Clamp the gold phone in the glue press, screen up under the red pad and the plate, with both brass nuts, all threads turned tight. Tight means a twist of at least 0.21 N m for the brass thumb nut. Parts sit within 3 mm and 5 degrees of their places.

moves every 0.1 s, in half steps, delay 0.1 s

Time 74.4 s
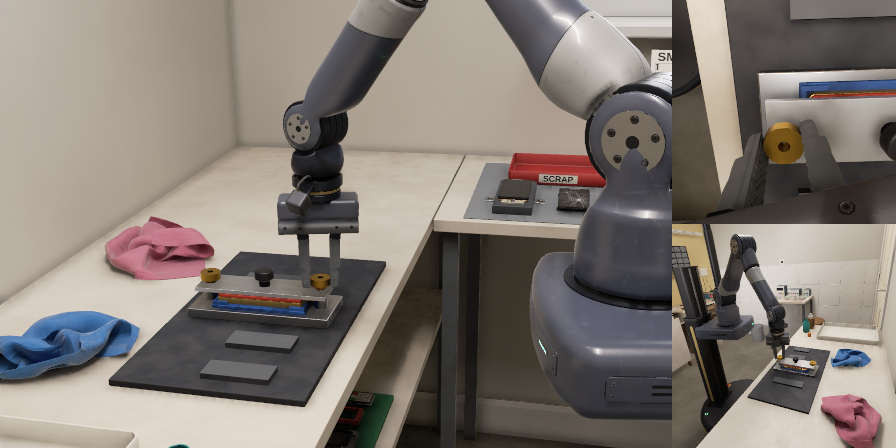C519 R486628558501600500401501510028e522497531

R502500501500620500500
R502500501500620500500
R502500501500616500500
R502500501500616500500
R502500501500620500500
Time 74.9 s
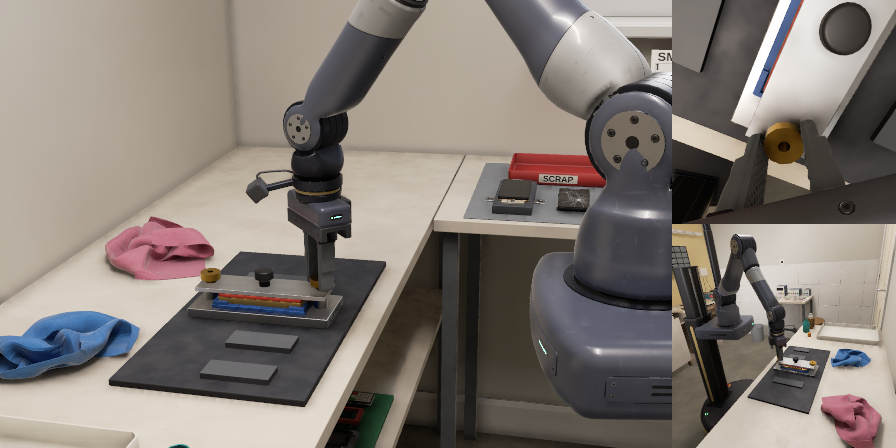C519 R486628558500600500465500594028e522497531

R502500501500620500500
R502500501500618500500
R502500501500618500500
R502500501500618500500
R500500500500618500500
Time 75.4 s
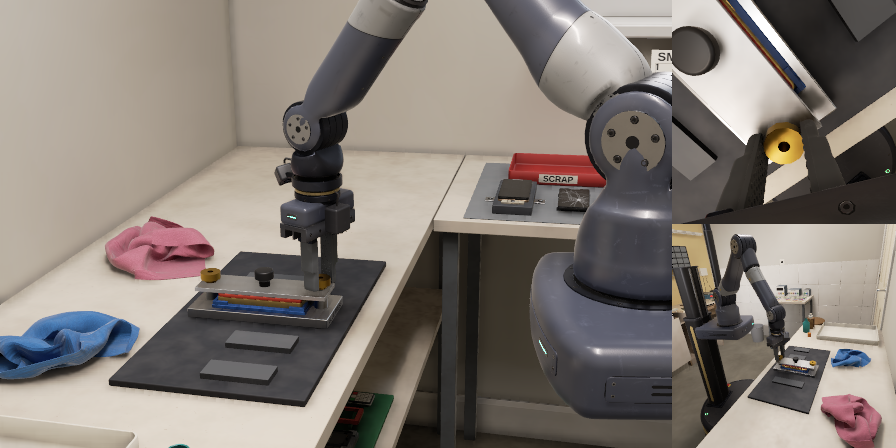C519 R486628558501600500569499572028e522497531

R500500500500618500500
R500500500499616502500
R500500500500620500500
R502500501500618500500
R500500500502618501500
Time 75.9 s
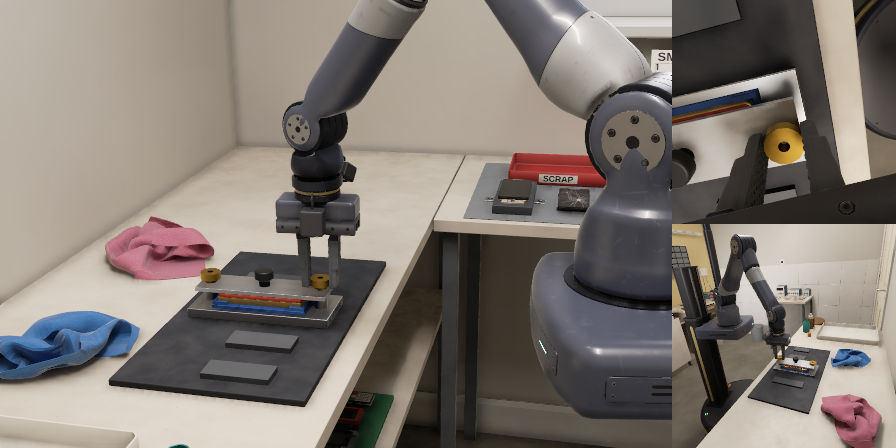C519 R486628558501600500595499470028e522498531

R500500500502620501500
R500500500500618500500
R500500500499618502500
R500500500502618501500
R500500500502612501510
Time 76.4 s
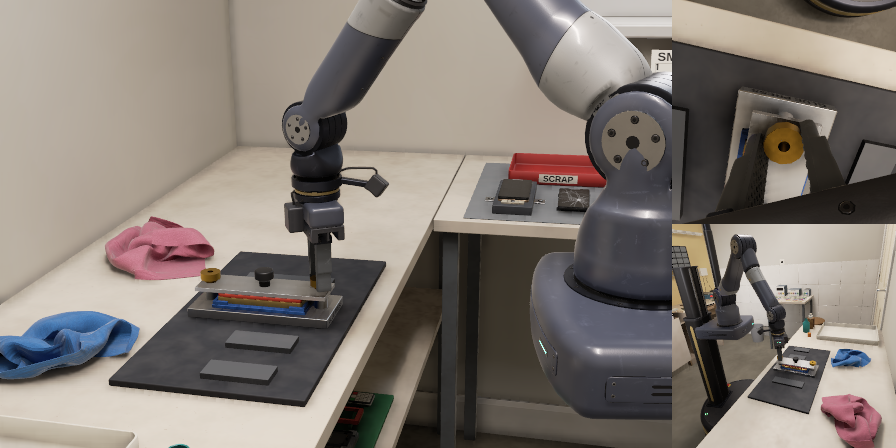C519 R486628558501600500526499403028e522498531

R500500500500566500500
R503500499500522500500
hold
hold
hold
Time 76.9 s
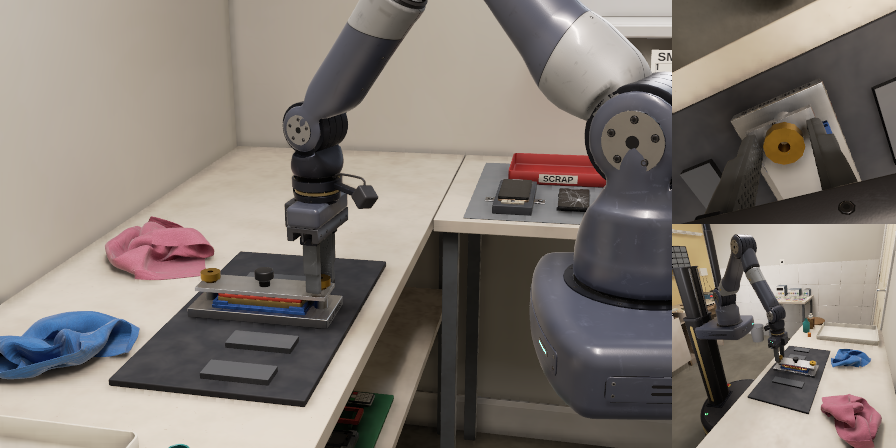C519 R486628558501600500462500407038e522498531

R500498500500450500500
R500498500500400500500
R500500500500384500500
R503500499500384500500
R503500499500380500500
